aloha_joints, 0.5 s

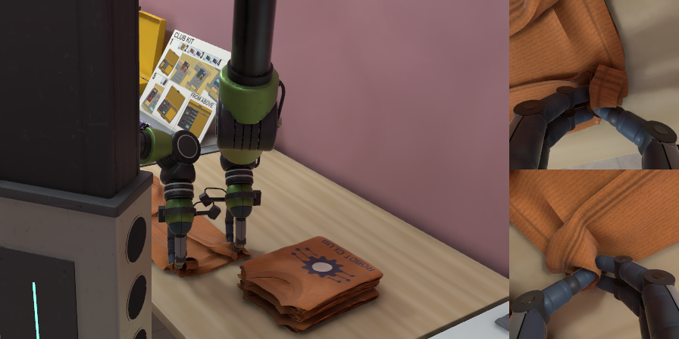R joints -18 9 62 -5 -108 -8, 407 -125 18, 3 1 -100, 90 43 3, 0, tips 0 -8 142, 12 9 144, -12 8 144. L joints -40 0 72 34 -90 60, 295 -31 17, 3 1 -100, -90 -44 -3, 0, tips 0 6 141, 12 -8 144, -12 -6 143. Torso joints 798. Base. Camera -877 -465 770, 89 22 -39, 26 -96 6
[-0.692, -0.001, 1.258, 0.598, -1.570, 1.044, 0.00, 0.000, 0.006, 0.141, 0.012, -0.008, 0.144, -0.012, -0.006, 0.143, -0.313, 0.151, 1.074, -0.088, -1.886, -0.133, 0.00, 0.000, -0.008, 0.142, 0.012, 0.009, 0.144, -0.012, 0.008, 0.144, 0.798, 0.000, 0.000, 0.000]

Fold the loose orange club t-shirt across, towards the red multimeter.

[-0.686, 0.004, 1.247, 0.596, -1.570, 1.036, 0.00, 0.000, -0.016, 0.128, 0.012, 0.012, 0.134, -0.012, 0.012, 0.134, -0.312, 0.162, 1.054, -0.088, -1.877, -0.133, 0.00, 0.000, 0.016, 0.128, 0.012, -0.011, 0.134, -0.012, -0.012, 0.134, 0.797, 0.000, 0.000, 0.000]
